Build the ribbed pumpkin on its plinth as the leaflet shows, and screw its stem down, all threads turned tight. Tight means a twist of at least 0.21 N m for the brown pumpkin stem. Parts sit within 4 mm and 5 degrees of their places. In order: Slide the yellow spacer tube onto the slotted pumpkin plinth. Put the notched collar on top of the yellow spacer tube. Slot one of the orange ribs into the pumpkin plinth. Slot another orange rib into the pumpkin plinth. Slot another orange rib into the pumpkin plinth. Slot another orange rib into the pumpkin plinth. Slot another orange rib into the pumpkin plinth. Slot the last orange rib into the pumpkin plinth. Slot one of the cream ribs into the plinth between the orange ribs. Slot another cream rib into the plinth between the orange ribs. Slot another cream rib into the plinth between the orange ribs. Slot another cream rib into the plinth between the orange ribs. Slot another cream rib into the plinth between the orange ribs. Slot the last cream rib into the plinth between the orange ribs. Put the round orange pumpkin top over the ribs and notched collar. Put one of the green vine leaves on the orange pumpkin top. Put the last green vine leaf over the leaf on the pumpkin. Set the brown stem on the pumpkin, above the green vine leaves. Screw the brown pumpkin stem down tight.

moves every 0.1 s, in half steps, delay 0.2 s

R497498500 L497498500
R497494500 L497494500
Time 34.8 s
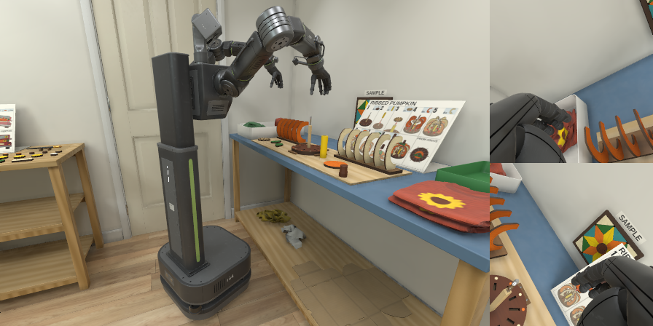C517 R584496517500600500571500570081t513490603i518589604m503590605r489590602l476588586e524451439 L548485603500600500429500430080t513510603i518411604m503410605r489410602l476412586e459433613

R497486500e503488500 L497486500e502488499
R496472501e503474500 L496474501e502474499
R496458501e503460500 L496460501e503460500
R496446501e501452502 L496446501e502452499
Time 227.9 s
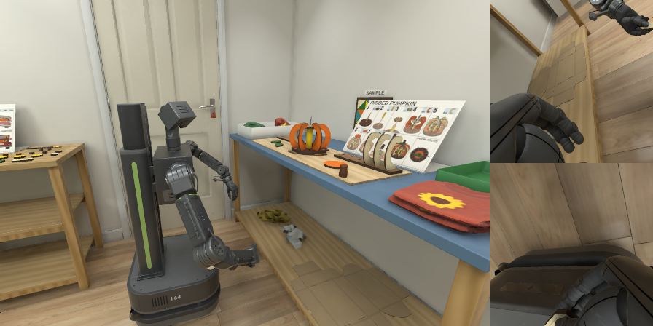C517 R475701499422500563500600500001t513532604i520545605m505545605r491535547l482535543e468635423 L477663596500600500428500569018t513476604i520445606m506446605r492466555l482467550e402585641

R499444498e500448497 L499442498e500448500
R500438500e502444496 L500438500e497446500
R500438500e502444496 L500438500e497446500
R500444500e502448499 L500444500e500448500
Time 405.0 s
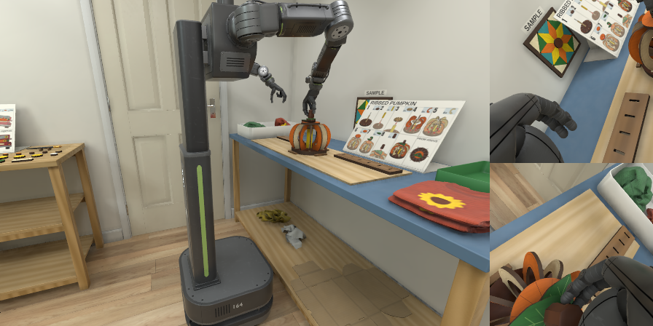C517 R584520539513593465466538586025t513521604i520558605m505558604r492535549l482533544e582437470 L553507621500600500403500522058t513496605i520426605m505425605r491466555l482467550e460441628

R506500495500634500500e500492500
R505500494499634498500e498494504
R505500491499634498500e499504506
R503500490499634498500
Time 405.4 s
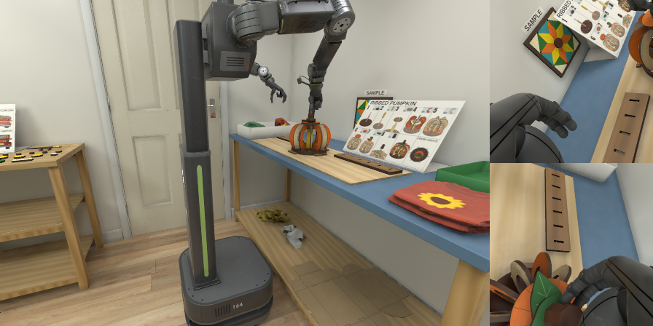C517 R585520539483593467540537583025t513521604i520558605m505558605r492535547l482534543e582433469 L553507621500600500403500522058t513496605i520426605m505425605r491466555l482467550e460441628

R503500490500636500500e501522504
R501500489500636500500e500524510
R499500488498636501500e498522517
R497500490498634501500e493508531
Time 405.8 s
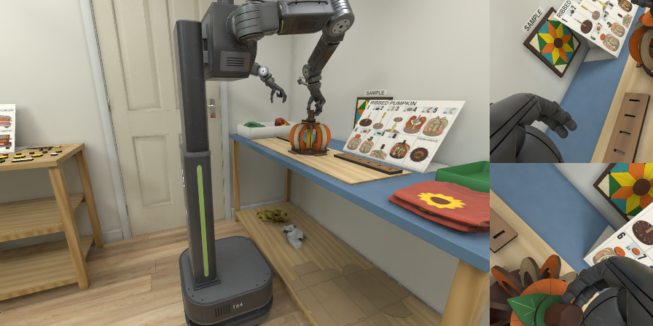C517 R585520539464593490589537527024t512521604i520558605m505558605r492535547l482534543e582434470 L553507621500600500403500522058t513496605i520426605m505425605r491466555l482467550e460441628

R497500490498632501500t502513497i499493499m500494498r500501500l500501500e492504532
R495500491500614500500t501506499i500497499m500498499e492502529
R494500492500590500500t500499500i500501500m500501500r500499500l500499500
R495500494498556501500r500499500l500499500
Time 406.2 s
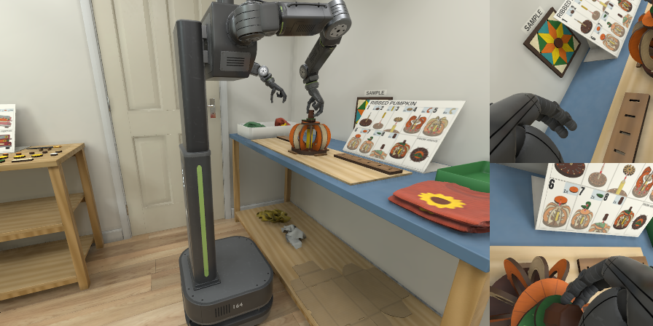C517 R585520539468593519580537453025t513521604i520558605m505558605r492536547l482535543e581436473 L553507621500600500403500522058t513496605i520426605m505425605r491466555l482467550e460441628

Rt500498500i500502500m500502500
Rt501498500i500503500m500503500
Rt501498500i500503500m500504500
hold
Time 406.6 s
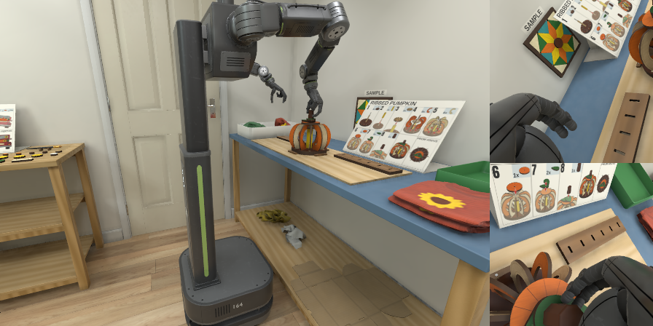C517 R585521538475593528561537430029t512518604i520560605m505559605r492535547l481534543e580436475 L553507621500600500403500522058t513496605i520426605m505425605r491466555l482467550e460441628

Rr500500501l501500501
R499498498502490499500t500498500i500501500m500501500r500498503l501499502
R500498500500478497500i500501500r500499505l501499505
R500498500496450495500i500501500
R501498502495422494500i500501500r500500502
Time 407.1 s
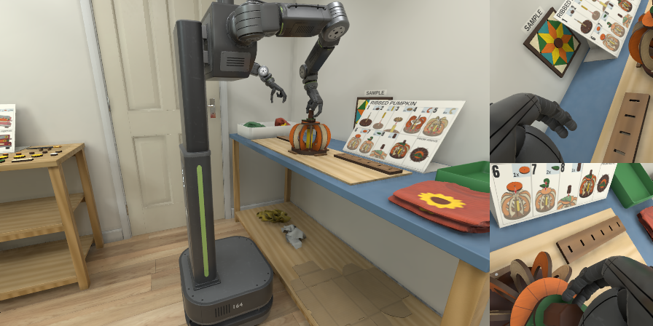C517 R585521538475593527562537431034t513516604i520562605m505563605r492535548l482534544e580436475 L553507621500600500403500522058t513496605i520426605m505425605r491466555l482467550e460441628

R500500503494396489500m500501500r500500502e499482496
R500500503497380487500l500500501e505494481
R498500501499370486500r500500502l500500501
R497498502501366484500r500500502l500500501
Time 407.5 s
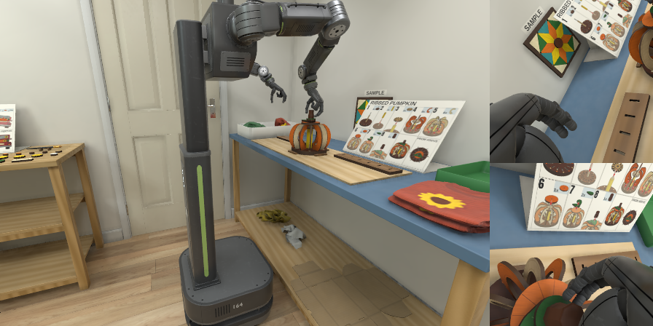C517 R585521539470594513586533461036t513515604i520564605m505563605r492534552l482533548e580435475 L553507621500600500403500522058t513496605i520426605m505425605r491466555l482467550e460441628

R496498501505366484500l500500502
R496500501509366485500e509492453
R494500499511366489500r500500501
R495500496514366492500e508504448
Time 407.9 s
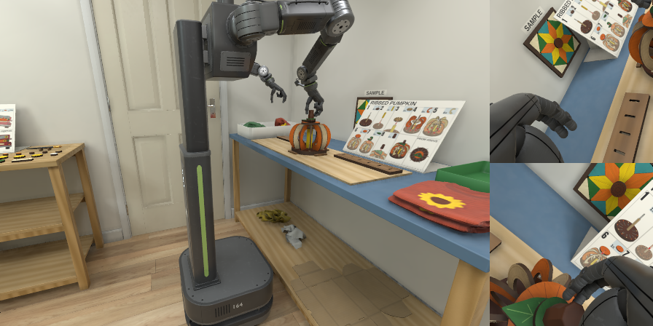C517 R585521539478597490590524537036t513515604i520564605m505564605r492534555l482533549e582434469 L553507621500600500403500522058t513496605i520426605m505425605r491466555l482467550e460441628

R495498496514376495500
R499498496515390496500e504510469
R500498500514400499500e507552459
R500498500514398502500e505612448
